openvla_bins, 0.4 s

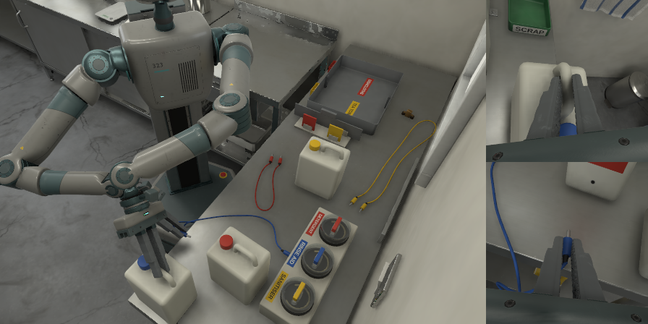R -205 230 1163, 71 63 30, -37 70 -61, 12. L -211 277 904, 33 94 7, -50 24 -83, 16. Base. Camera 1899, 0 -66 -75

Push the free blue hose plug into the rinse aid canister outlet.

70 163 97 128 143 145 0 128 128 128 128 128 128 0 128 128 128
